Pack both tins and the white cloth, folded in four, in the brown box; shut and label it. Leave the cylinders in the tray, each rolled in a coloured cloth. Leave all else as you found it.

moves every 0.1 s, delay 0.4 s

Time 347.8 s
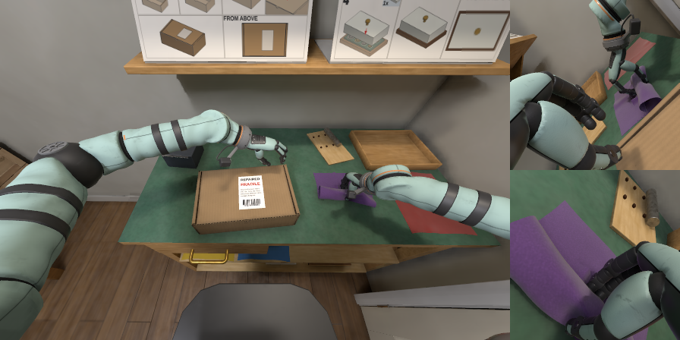C553 R580632327500600492503507600024t513516605i517553605m503552606e629565255 L515601335539592502408539496028t512481604i518440605m503440605e414564299 E500543

hold
hold
hold
hold
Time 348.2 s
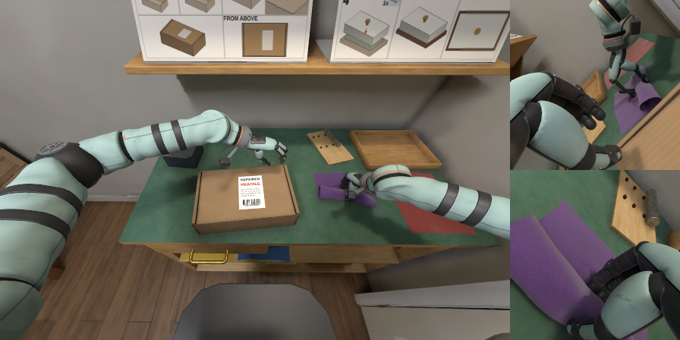C553 R580632327500600493503507600024t513516605i517553605m503552606e629565255 L515601335539592502408539496028t512481604i518440605m503440605e414564299 E500543

hold
hold
hold
hold
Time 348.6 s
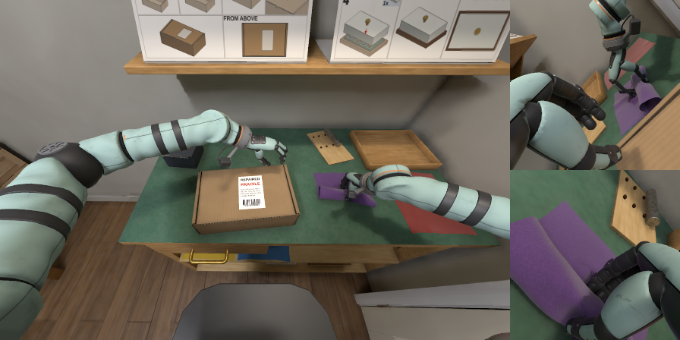C553 R580632327500600492503508600024t513516605i517553605m503552606e629565255 L515601335539592502408539496028t512481604i518440605m503440605e414564299 E500543

hold
hold
hold
hold
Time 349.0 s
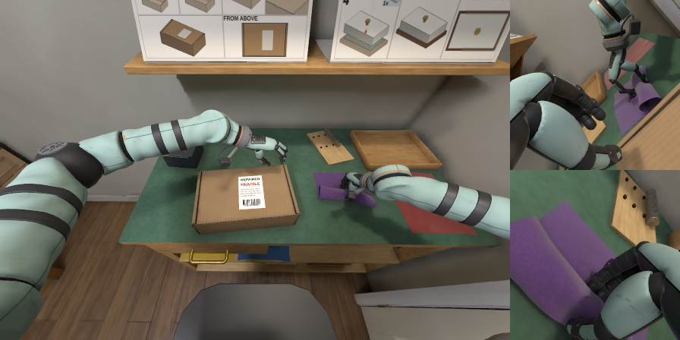C553 R580632327500600492503508600024t513516605i517553605m503552606e629565255 L515600335539592502408539496028t512481604i518440605m503440605e414564299 E500543

hold
hold
hold
hold
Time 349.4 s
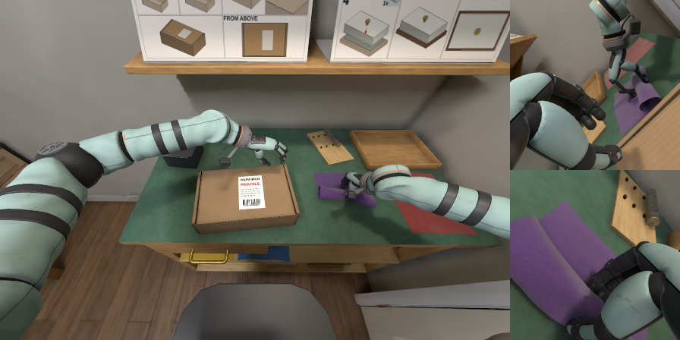C553 R580632327500600493503507600024t513516605i517553605m503552606e629565255 L515600335539592502408539496028t512481604i518440605m503440605e414564299 E500543

hold
hold
hold
hold
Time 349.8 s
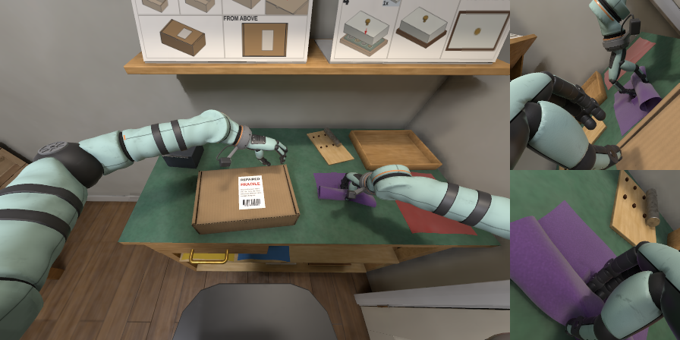C553 R580632327500600492503507600024t513516605i517553605m503552606e629565255 L515601335539592502408539496028t512481604i518440605m503440605e414564299 E500543

hold
hold
hold
hold
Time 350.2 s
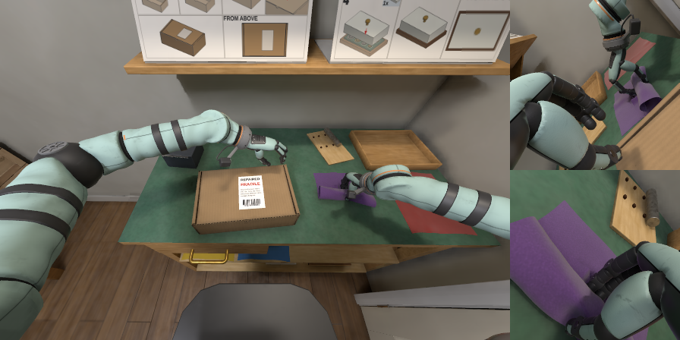C553 R580632327500600492503508600024t513516605i517553605m503552606e629565255 L515601335539592502408539496028t512481604i518440605m503440605e414564299 E500543

hold
hold
hold
hold
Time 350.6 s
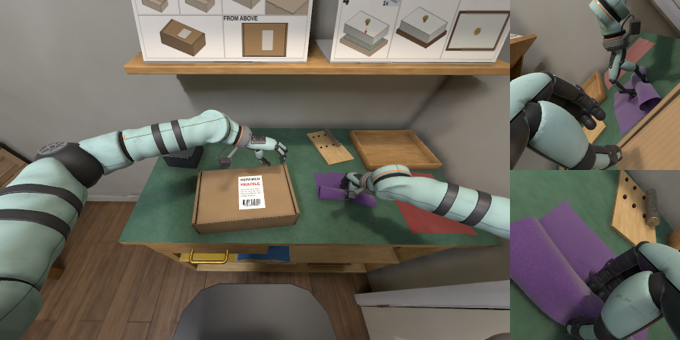C553 R580632327500600493503507600024t513516605i517553605m503552606e629565255 L515601335539592502408539496028t512481604i518440605m503440605e414564299 E500543

hold
hold
hold
hold
